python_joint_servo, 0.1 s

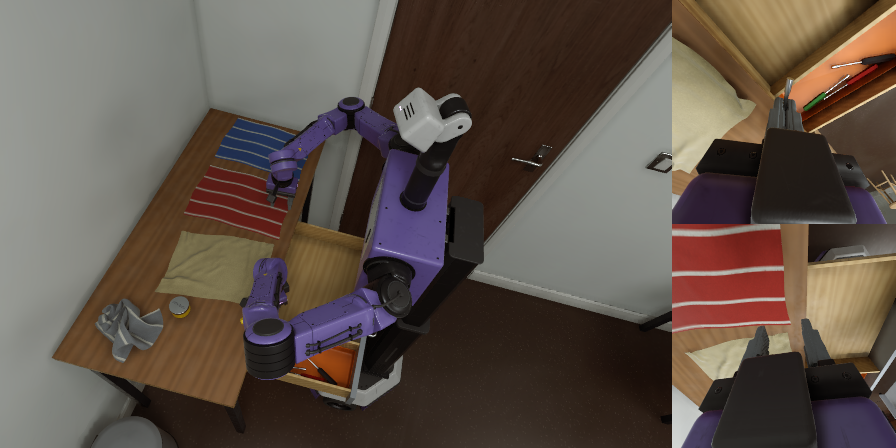R joints 67 50 102 118 38 113 -65, 422 -153 258, 0 -1 -100, -100 -8 0, 48. L joints 114 44 38 129 -77 -62 -45, 344 181 192, -7 0 -100, -66 75 4, 5. Torso joints 845. Base. Camera 215 655 1365, 1 -58 -82, -97 -21 14
right.servo_j([1.176, 0.868, 1.774, 2.068, 0.656, 1.965, -1.128])
right.gripper.move(0.048)
left.servo_j([1.991, 0.764, 0.659, 2.245, -1.338, -1.081, -0.792])
left.gripper.move(0.005)
torso.move(0.845)
base.move(0.000, 0.000, 0.000)

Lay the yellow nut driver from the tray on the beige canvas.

left.servo_j([1.966, 0.665, 0.716, 2.150, -1.299, -1.059, -0.645])
left.gripper.move(0.003)
